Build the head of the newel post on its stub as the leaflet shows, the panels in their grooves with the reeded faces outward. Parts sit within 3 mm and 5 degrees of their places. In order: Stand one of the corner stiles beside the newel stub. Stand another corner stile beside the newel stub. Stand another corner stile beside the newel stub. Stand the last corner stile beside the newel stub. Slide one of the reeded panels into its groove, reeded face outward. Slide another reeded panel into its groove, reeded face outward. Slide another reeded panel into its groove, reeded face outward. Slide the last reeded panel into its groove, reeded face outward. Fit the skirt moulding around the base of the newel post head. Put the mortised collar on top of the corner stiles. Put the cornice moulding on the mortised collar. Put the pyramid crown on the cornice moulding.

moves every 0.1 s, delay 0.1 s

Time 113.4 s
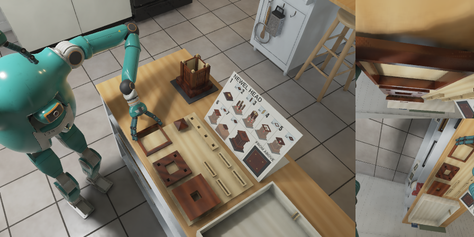C553 R369658412522597486558499582126t500425646i512574647m488574647e330636360 L460794450537578449579502561126t500579644i512423645m488427647e437722550

Lt500502499i500498499m500497499
Lt500503499i500497498m500496499
Lt500504497i500496497m500495498
Lm500494496
Lt500501499i500499500m500495497
Li500499500
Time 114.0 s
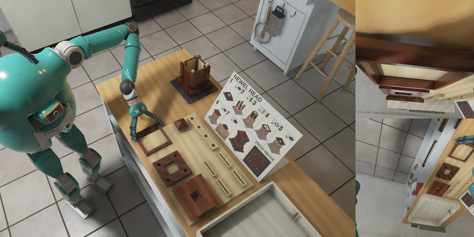C553 R369658412522597486558499582126t500425646i512574647m488574647e330636360 L460794450537578449579502561126t500583641i512419642m488422645e437722550

hold
Lt500499500
hold
Li500501500
L500501500500499500500
L501502500e498507501
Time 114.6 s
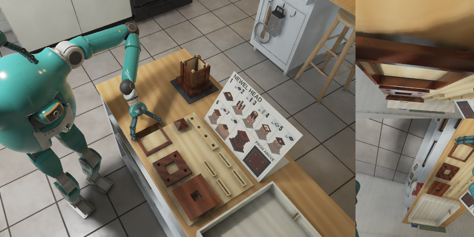C553 R369658412522597486558499582126t500425646i512574647m488574647e330636360 L460794450537578449579502561126t500583641i512419642m488419643e437722550

L501503500500499500500e497509502
L501503501500498500500e498507501
Le498505501
hold
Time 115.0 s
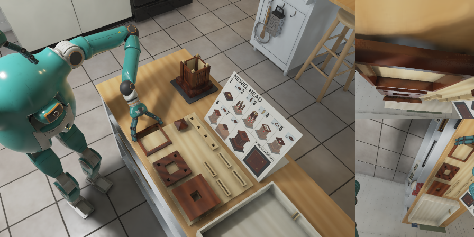C553 R369658412522597486558499582126t500425646i512574647m488574647e330636360 L461795450538578450578503563126t500583641i512419642m488419643e436725550

hold
hold
L501500500500500501500t500497502i500503502m500505503
L501501500t500496503i500504503m500506504e499503501
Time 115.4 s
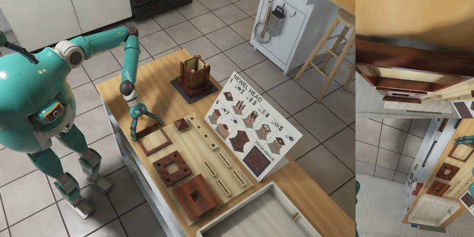C553 R369658412522597486558499582126t500425646i512574647m488574647e330636360 L460795450538578450578503563126t500583641i512419642m488419643e436726551

Lm500506504e498505501
Lt500496502i500502501m500507502
Li500505502m500507502
Lt500486505i500513505m500514504
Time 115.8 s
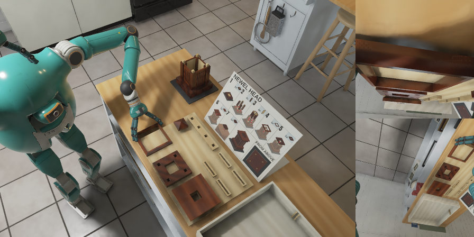C553 R369658412522597486558499582126t500425646i512574647m488574647e330636360 L461795450538578450578503563126t500580643i512421644m488424646e436727551

L500500500501500500500t500475507i500521506m500522506
Lt500471508i500524507m500525507
Lt500470508i500525507m500526506
hold
hold
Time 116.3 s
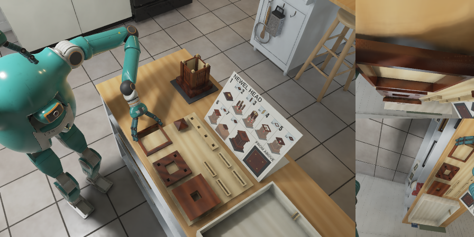C553 R369658412522597486558499582126t500425646i512574647m488574647e330636360 L461795450538578450578503563126t500578644i512423645m488426646e436727551

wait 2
Lm500487494
Lm500482491
Lt500471507i500525507m500483490
Lt500475506i500530509m500483489
Lt500476506i500532509m500484488
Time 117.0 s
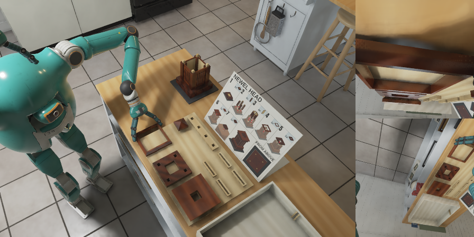C553 R369658412522597486558499582126t500425646i512574647m488574647e330636360 L461795451538578451578502563126t500574645i512420643m488412639e436727551

Lm500489491
L500501500t500477506m500494495
hold
hold
